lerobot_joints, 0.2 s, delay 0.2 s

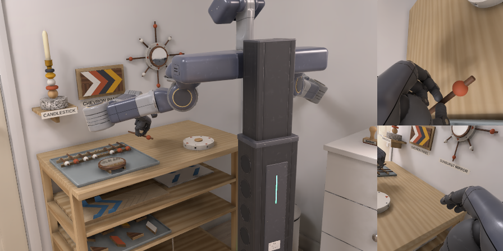R joints 58 77 -64 37 129 -96 -60, 545 -374 183, -7 59 -80, 64 65 42, 96, tips 15 -12 123, 21 106 124, 4 106 125, -13 107 122, -28 104 102. L joints 66 77 -92 98 71 -52 -21, 531 261 70, 20 24 -95, -65 75 5, 0, tips 17 -37 107, 19 -55 108, 7 -45 63, -10 -43 56, -22 -42 51. Torso joints 541. Base. Camera -1068 641 580, 90 -35 -27, -37 -93 -3
{"right_j1.pos": 58.1, "right_j2.pos": 76.8, "right_j3.pos": -63.8, "right_j4.pos": 37.2, "right_j5.pos": 128.6, "right_j6.pos": -95.6, "right_j7.pos": -60.3, "right_grip.pos": 100, "right_thumb_x.pos": 14.9, "right_thumb_y.pos": -12.0, "right_thumb_z.pos": 123.1, "right_index_x.pos": 21.1, "right_index_y.pos": 105.7, "right_index_z.pos": 124.2, "right_middle_x.pos": 4.0, "right_middle_y.pos": 106.3, "right_middle_z.pos": 125.3, "right_ring_x.pos": -12.5, "right_ring_y.pos": 106.7, "right_ring_z.pos": 121.6, "right_little_x.pos": -28.1, "right_little_y.pos": 104.4, "right_little_z.pos": 102.2, "left_j1.pos": 65.9, "left_j2.pos": 77.0, "left_j3.pos": -92.1, "left_j4.pos": 98.4, "left_j5.pos": 71.0, "left_j6.pos": -52.2, "left_j7.pos": -20.9, "left_grip.pos": 0, "left_thumb_x.pos": 17.4, "left_thumb_y.pos": -36.8, "left_thumb_z.pos": 106.6, "left_index_x.pos": 18.7, "left_index_y.pos": -54.8, "left_index_z.pos": 108.4, "left_middle_x.pos": 6.5, "left_middle_y.pos": -44.8, "left_middle_z.pos": 63.2, "left_ring_x.pos": -10.1, "left_ring_y.pos": -42.8, "left_ring_z.pos": 56.0, "left_little_x.pos": -22.2, "left_little_y.pos": -42.1, "left_little_z.pos": 50.9, "t1.pos": 540.7, "forward.pos": 0.0, "left.pos": 0.0, "turn_left.pos": 0.0}

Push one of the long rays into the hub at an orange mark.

{"right_j1.pos": 58.1, "right_j2.pos": 76.9, "right_j3.pos": -63.8, "right_j4.pos": 37.2, "right_j5.pos": 128.6, "right_j6.pos": -95.6, "right_j7.pos": -60.2, "right_grip.pos": 100, "right_thumb_x.pos": 14.9, "right_thumb_y.pos": -12.0, "right_thumb_z.pos": 123.1, "right_index_x.pos": 21.1, "right_index_y.pos": 105.6, "right_index_z.pos": 124.3, "right_middle_x.pos": 3.9, "right_middle_y.pos": 106.3, "right_middle_z.pos": 125.3, "right_ring_x.pos": -12.6, "right_ring_y.pos": 106.7, "right_ring_z.pos": 121.6, "right_little_x.pos": -28.2, "right_little_y.pos": 104.3, "right_little_z.pos": 102.2, "left_j1.pos": 45.0, "left_j2.pos": 74.1, "left_j3.pos": -91.0, "left_j4.pos": 103.8, "left_j5.pos": 45.3, "left_j6.pos": -67.4, "left_j7.pos": 26.2, "left_grip.pos": 0, "left_thumb_x.pos": 18.8, "left_thumb_y.pos": -48.9, "left_thumb_z.pos": 100.6, "left_index_x.pos": 20.7, "left_index_y.pos": -43.4, "left_index_z.pos": 100.0, "left_middle_x.pos": 6.5, "left_middle_y.pos": -44.8, "left_middle_z.pos": 63.1, "left_ring_x.pos": -10.2, "left_ring_y.pos": -42.9, "left_ring_z.pos": 55.8, "left_little_x.pos": -21.8, "left_little_y.pos": -42.2, "left_little_z.pos": 50.9, "t1.pos": 540.0, "forward.pos": 0.0, "left.pos": 0.0, "turn_left.pos": 0.0}
